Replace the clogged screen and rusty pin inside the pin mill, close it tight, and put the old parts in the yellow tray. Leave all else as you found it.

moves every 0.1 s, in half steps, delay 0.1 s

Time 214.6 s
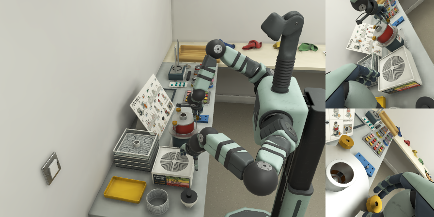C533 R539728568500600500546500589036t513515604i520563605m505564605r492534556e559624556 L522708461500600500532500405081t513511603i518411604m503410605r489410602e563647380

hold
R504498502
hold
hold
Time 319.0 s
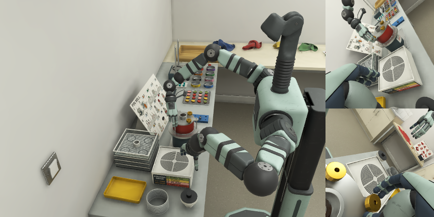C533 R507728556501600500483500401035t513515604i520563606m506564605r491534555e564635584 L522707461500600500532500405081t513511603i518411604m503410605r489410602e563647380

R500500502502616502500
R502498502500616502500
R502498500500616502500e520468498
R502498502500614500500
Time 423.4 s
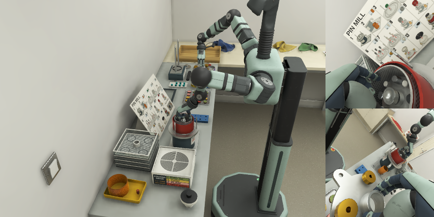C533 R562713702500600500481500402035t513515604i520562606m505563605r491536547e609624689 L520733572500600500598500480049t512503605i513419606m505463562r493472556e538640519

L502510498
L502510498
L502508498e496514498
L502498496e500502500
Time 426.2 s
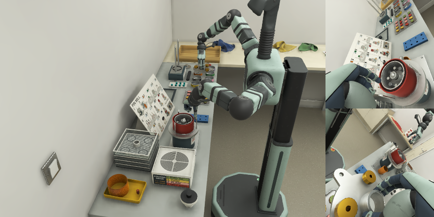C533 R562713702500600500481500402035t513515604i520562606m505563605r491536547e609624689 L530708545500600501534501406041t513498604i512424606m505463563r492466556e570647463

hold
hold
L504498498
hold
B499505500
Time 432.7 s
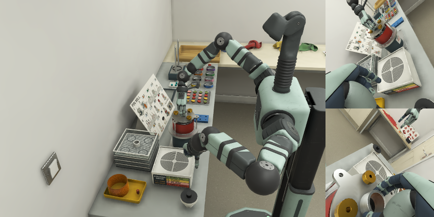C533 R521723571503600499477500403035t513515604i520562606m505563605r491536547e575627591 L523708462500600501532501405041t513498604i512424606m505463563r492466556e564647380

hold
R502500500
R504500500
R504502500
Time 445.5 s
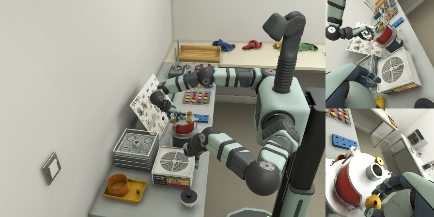C533 R508725557500600500592500540019t513522604i520554605m505554605r492536547e549657553 L523708462500600501532501405041t513498604i512424606m505463563r492466556e564647380

hold
R506498501
R508500501
R506502501
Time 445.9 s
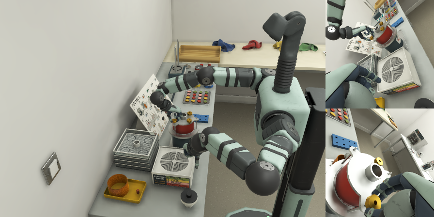C533 R508725557500600500592500540019t513522604i520554605m505554605r492536547e549656553 L523708462500600501532501405041t513498604i512424606m505463563r492466556e564647380

R504504502
R504504502
R504504502
hold
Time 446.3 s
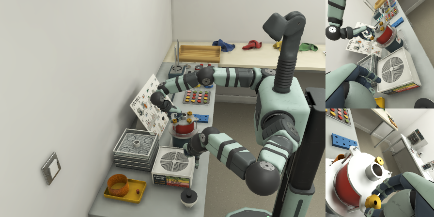C533 R508726557500600500592500540019t513522604i520554605m505554605r492536547e549657553 L523708462500600501532501405041t513498604i512424606m505463563r492466556e564647380

R504504502
hold
R504504500
R504502502
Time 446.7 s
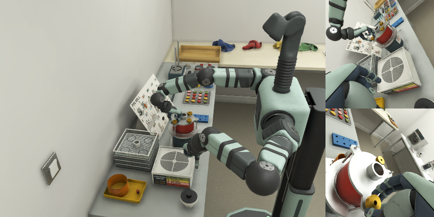C533 R508726557500600500592500540019t513522604i520554605m505554605r492536547e549658553 L523708462500600501532501405041t513498604i512424606m505463563r492466556e564647380

R504504502
R504498502
hold
hold
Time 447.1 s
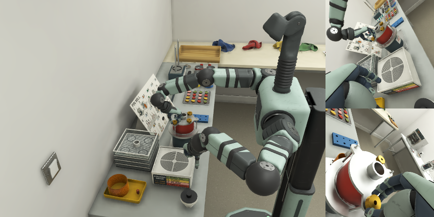C533 R508727557500600500592500540019t513522604i520555605m505554605r492536547e549658553 L523708462500600501532501405041t513498604i512424606m505463563r492466556e564647380

hold
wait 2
R504498502500508500500
R504498502500518500500
R504498502498534500500
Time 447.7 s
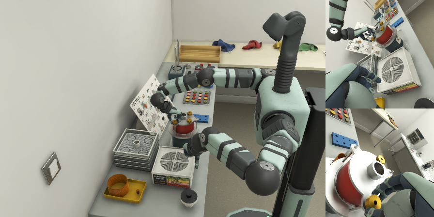C533 R508727557500600500593499536019t512522604i520555605m505554605r492536547e549658554 L523708462500600501532501405041t513498604i512424606m505463563r492466556e564647380

R506498499498552502500
R506498499500578502500
R506500499500600502500
R506500499498610500500
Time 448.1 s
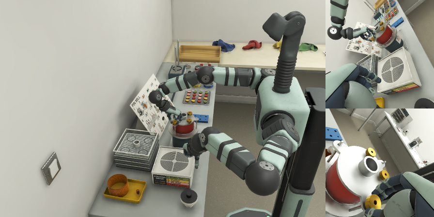C533 R508727557500600500600500492019t512522604i520554605m505554605r492536547e550656562 L523708462500600501532501405041t513498604i512424606m505463563r492466556e564647380

R504500500498612500500
R504500500500612500500
R504500498500612502500
R504500498500612502500t503520494i499490497m500492497
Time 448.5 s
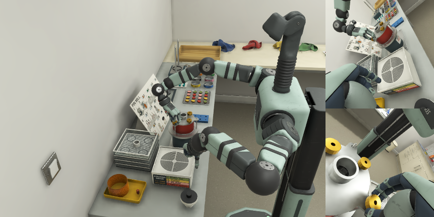C533 R508727557500600500562500422019t512522604i520554605m505553605r492536547e556646576 L523707462500600501532501405041t513498604i512424606m505463563r492466556e565647380

R504502498500612500500
R502502498500612500500
R502502498500612502500
R502502498500612502500
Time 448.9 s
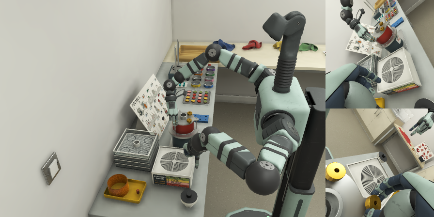C533 R508727557500600500486500401019t512522604i521553605m505553605r492536547e567634586 L523707462500600501532501405041t513498604i512424606m505463563r492466556e564647380

R502502498500612500500e541468528
R502504500500612500500
R502504500500612500500
R504504500500610500500t506521494i498491497
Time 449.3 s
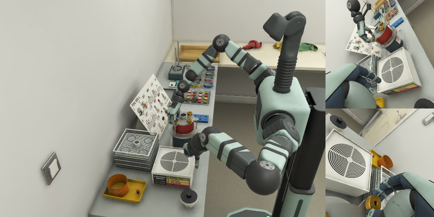C533 R508727557500600500418500443019t511522604i521553605m505553605r492536547e574627589 L524707462500600501532500405041t513498604i512424606m505463563r492466556e564647381

R504504500502608500500
R502504500502606500500
R502504500502606500500
R502502502502608500500
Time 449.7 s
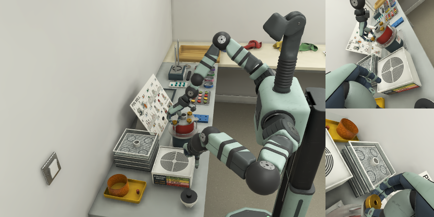C533 R508727557500600500403500525019t513523604i520554605m505554605r492536547e567622574 L523707462500600501532501405041t513498604i512424606m505463563r492466556e564647381

R502502502502610500500
R502502500500594502500e456532420
R504502500500570502500
R504502502500542500500
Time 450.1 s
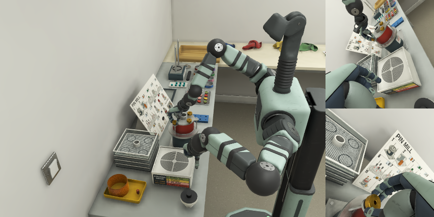C533 R508727557499600500435500576019t513522604i520554605m505554605r492536547e559626559 L523708461500600501532501405041t513498604i512424606m505463563r492466556e564647381

hold
R502502500
hold
Rt502518495m500493498
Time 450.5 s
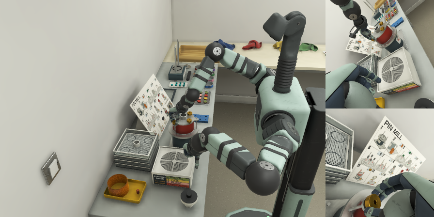C533 R508727557500600500445500583019t514523605i520555605m505554605r492536547e558627557 L523708462500600501532501405041t513498604i512424606m505463563r492466556e564647381

Rt501508498i499495499m500497499
Rt500499500i500501500m500500499
R502502502500498500500m500501500
R502502502500494500500i500501500
R502500502500488500500t501500500i500501500m500501500
R502500500500478500500t500498500i500502500m500502500
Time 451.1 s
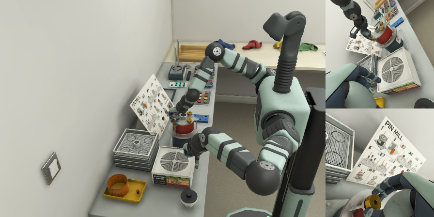C533 R508727557500600500442500582023t514520605i521556605m505555605r492536547e559627557 L523708462500600501532501405041t513498604i512424606m505463563r492466556e564647381

R502500502500446500500t500495500i500505500m500507500r500499501
R502502502498410498500t499494500i500506500m500509500r500499504
R502500502498394498500t499496500r500498505
R504500500498394500500t499499500m500502500r500499505
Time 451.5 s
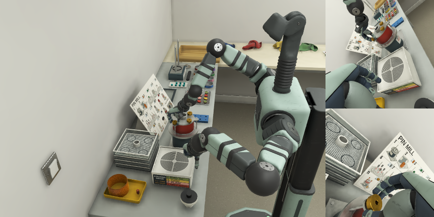C533 R508728557501600500408501539035t513515605i521562605m505564605r492534551e565623570 L523708461500600501532501405041t513498604i512424606m505463563r492466556e564647381

R502498500498396500500i499501500r500499504
R500498498498394500500r500500503
R500498498498390502500e527532570
R502500500498386502500
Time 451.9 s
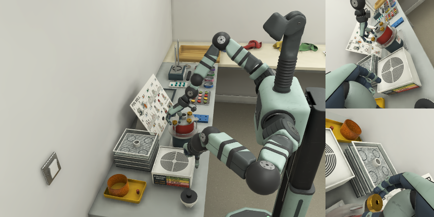C533 R508728556501600500406501465035t513515605i520563605m505564605r492534555e573626587 L523707462500600501532501405041t513498604i512424606m505463563r492466556e564647380

R502498502498384500500
R504498500500382500500
R504498498500382500500
R504498500500382500500
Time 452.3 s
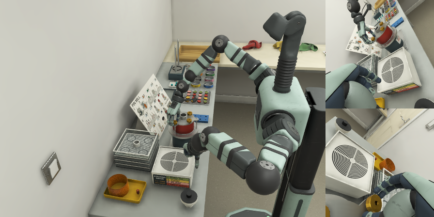C533 R508727556500600500464500407035t513515605i520563605m505564605r492534555e568633587 L523707462500600501532501405041t513498604i512424606m505463563r492466556e564647381

R504498500500384500500
R506498499500384498500
R506498501500384498500
R506498501500384498500
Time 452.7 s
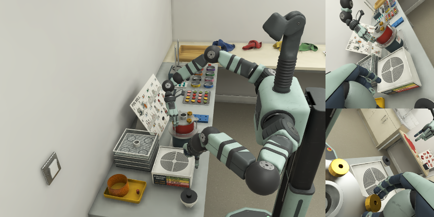C533 R508727556500600500537500407035t513515605i520563605m505564605r492534555e557645577 L523708462500600501532501405041t513498604i512424606m505463563r492466556e564647380

R506498501500384500500
R504498502500384500500e469556429
R504498504502384500500
R504496502502384500500
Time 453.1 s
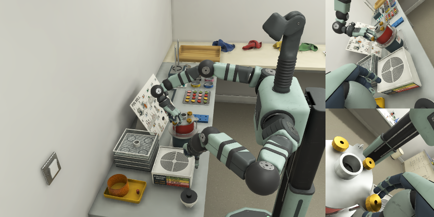C533 R508728557500600499594500466035t513515605i520563605m505564605r492534555e551656563 L523708462500600501532501405041t513498604i512424606m505463563r492466556e565647380

R504496502502392500500
R504498502502416498500
R504498504500446498500
R504500504500474500500
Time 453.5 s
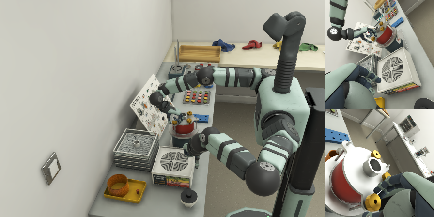C533 R508727556500600500594500534035t513515605i520563605m505564605r492534555e549658553 L523708461500600501532501405041t513498604i512424606m505463563r492466556e564647380

R504500504
hold
hold
Rt500503500i500497500m500497500
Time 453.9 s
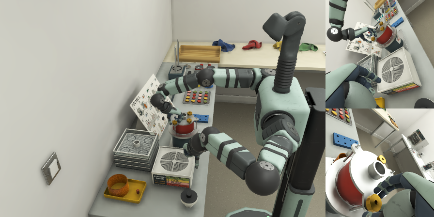C533 R508728557500600500591500540035t513515605i520563605m505564605r492534555e549658552 L523708462500600501532501405041t513498604i512424606m505463563r492466556e564647381

R504498502500502500500t500506500i500495500m500495500
Ri500495500m500495500
R504500502498502500500t500505500i500495500m500495500
Rt500505500i500495500m500495500
R506498501500502500500t500500499i500495500m500494500
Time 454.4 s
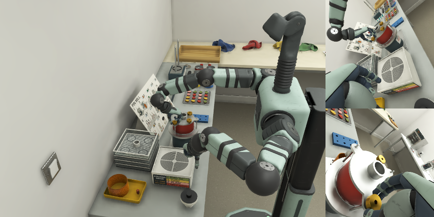C533 R508728557500600500592500539024t513521605i520557605m505557606r492534555e549658553 L523708462500600501532501405041t513498604i512424606m505463563r492466556e564647380

R506498501500504500500i500499500m500497500
R504500502500506502500t501509498i500497499m500497499
R504500502500514502500t501518496i499494498m500495497r500500498
R504498502500528500500t502523493i499491497m500492496
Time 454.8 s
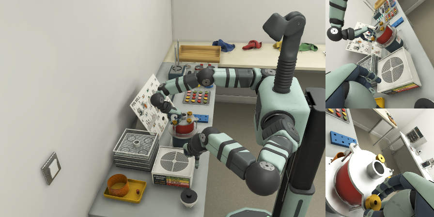C533 R508728557500600500594500534021t512522604i520555605m505555606r492534555e549657553 L523708462500600501532501405041t513498604i512424606m505463563r492466556e564647380

R504500502500564500500i499491497m499491496r500500498
R506500501500596500500i499490497r500500498
R506498501498614500500t503520494i498489497r500500498
R506500499498616502500r500500498
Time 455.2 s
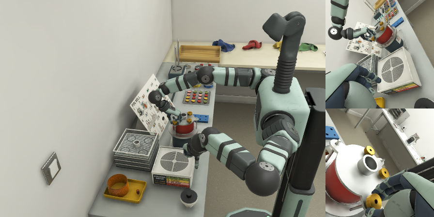C533 R508728557500600500599500485019t512523604i520555605m505554605r492534552e551656563 L523708462500600501532501405041t513498604i512424606m505463563r492466556e564647380

R506500499500616502500
R506500497500616500500r500500498
R504500498500618500500
R504500498498616502500
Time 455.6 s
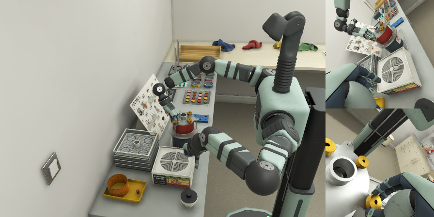C533 R508727557500600500554500416019t512522604i520554605m504554605r492534550e557645577 L523708462500600501532501405041t513498604i512424606m505463563r492466556e565647380

R504500498498616502500t504521493i499491497r500501498
R504502498500616500500
R502502498500618500500
R502502498500618500500
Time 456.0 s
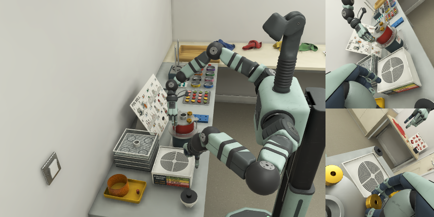C533 R508727557500600500473501404019t512522604i520554605m504554605r492535548e568633588 L524707462500600501532501405041t513498604i512424606m505463563r492466556e564647380

R504502498500616502500r500501499
R502502498500616502500
R502502498500616500500e498476478
R502502498500612500500
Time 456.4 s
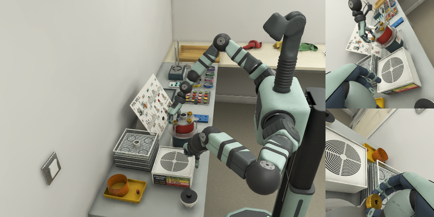C533 R508727557500600500410500456019t512523604i520554605m504554605r492536547e573626588 L524707462500600501532500405041t513498604i512424606m505463563r492466556e564647381

R502502500502608500500
R502502500502606502500
R502500500502606502500
R502500502502608502500t504520494i498489497
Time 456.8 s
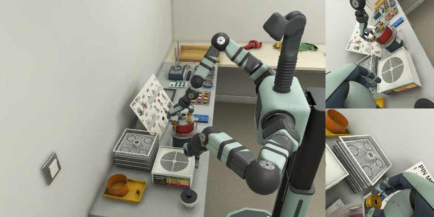C533 R508727557500600500408500540019t512523604i520555605m504554605r492536547e565623571 L523708462500600501532501405041t513498604i512424606m505463563r492466556e564647381

R502500502502598502500
R502500502500576502500
R502500502500548500500
R502500502500522500500
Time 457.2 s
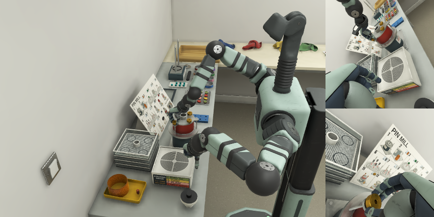C533 R508728557500600500441500580019t513523604i520555605m504554605r492536547e559627557 L523708461500600501532501405041t513498604i512424606m505463563r492466556e564647381

hold
hold
hold
hold
hold
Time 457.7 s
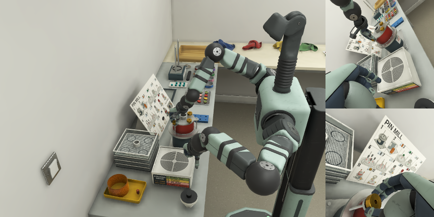C533 R508728557500600500445500583019t513523605i520555605m504554605r492536547e558628556 L523707462500600501532501405041t513498604i512424606m505463563r492466556e564647381

R500500502
R498500504
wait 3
Rt502511498i499495499m500497499
R500500502500498500500t500501500i500501500m500500501
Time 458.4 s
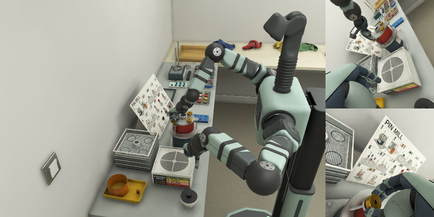C533 R508728557500600500445500583020t513522605i520554605m504553605r492536547e558628557 L524707461500600501532501405041t513498604i512424606m505463563r492466556e564647381

R500500502500496500500t500499500m500501500
R502500502500494500500i500501500
R502500502500486500500i500501500m500501500
R502500502500470500500t501500500i500502500m500502500
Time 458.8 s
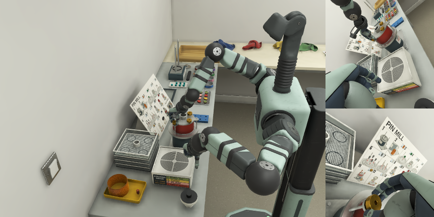C533 R507728557500600500438500579023t512519605i520556606m504555605r492536547e559627557 L523708462500600501532501405041t513498604i512424606m505463563r492466556e564647381

R502500502500436500500t501496500i500505500m500505500
R502502502498404500500t500494499i500507500m500507500r500499504e537482589
R504500502498392500500t500496499m501506500r500498505
R504500502498394500500r500498506
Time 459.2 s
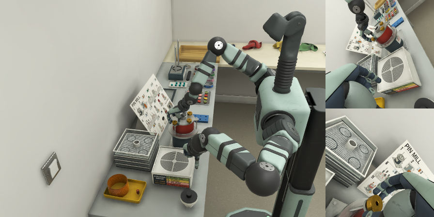C533 R507728557501600500406500533034t513515604i520562606m505561605r492535550e566623573 L523708462500600501532501405041t513498604i512424606m505463563r492466556e564647381

R502500500498396500500r500499505
R500498498498394500500t500501500m500501500
R500498498498390500500
R502498498500384500500
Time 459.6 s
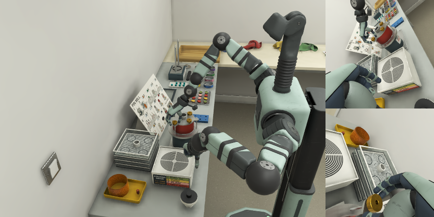C533 R507728557501600500408501460035t513515604i520563606m505563605r492534555e573627588 L523707462500600501532501405041t513498604i512424606m505463563r492466556e564647381

R502498498500382502500
R502498500498382502500
R504498500498382500500
R506498499500382498500
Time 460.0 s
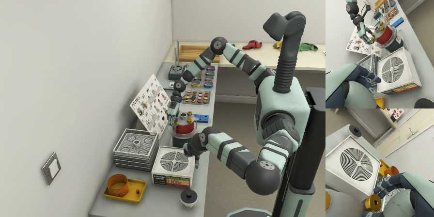C533 R507728557499600500470500405035t513516604i520563606m505563605r492534555e567634587 L523707462500600501532501405041t513498604i512424606m505463563r492466556e564647381

R506498499500384498500
R506498499500384500500
R506498501500384500500
R506498501502384498500
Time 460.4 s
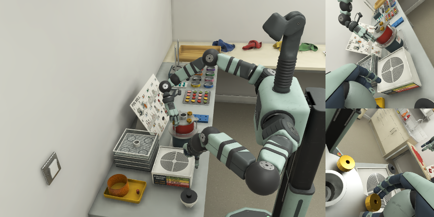C533 R508728557499600500552500414035t513516604i520563606m505563605r492534555e556647576 L523708462500600501532501405041t513498604i512424606m505463563r492466556e564647380

R504498502502384498500e463564429
R504498502500384500500
R504496502500384500500
R504498504502384500500
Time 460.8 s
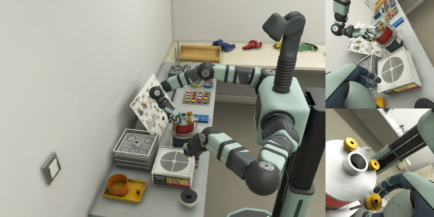C533 R508728557499600500598500482035t513516604i520563606m505563605r492534555e550657562 L523708462500600501532501405041t513498604i512424606m505463563r492466556e565647380

R504498504502398500500
R504498502500424498500
R504498502500456498500
R504498504500482500500
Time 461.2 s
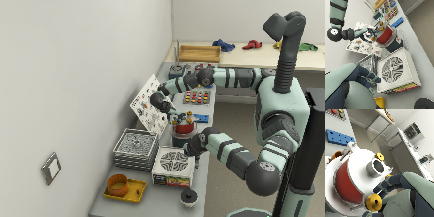C533 R508728557500600500592500538035t513516604i520563606m505563605r492534555e549658553 L523708461500600501532501405041t513498604i512424606m505463563r492466556e564647380

hold
hold
hold
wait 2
R508498501
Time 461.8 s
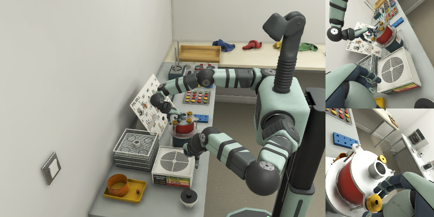C533 R508728557500600500592500540035t513516604i520563606m505563605r492534555e549658553 L523708462500600501532501405041t513498604i512424606m505463563r492466556e564647380

hold
hold
hold
Rt500503500i500496500m500497500
R504500500t500504500i500494500m500495500
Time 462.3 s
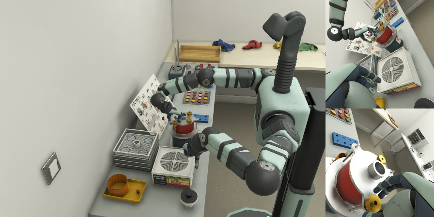C533 R508728557500600500592500540035t513516604i520563606m505563605r492534555e549658553 L523708462500600501532501405041t513498604i512424606m505463563r492466556e564647380

R504500500500502500500t500504500i500494500m500495500
Rt500504500i500494500m500495500
Ri500494500m500495500
R504498502500502500500t500503500i500494500m500495500
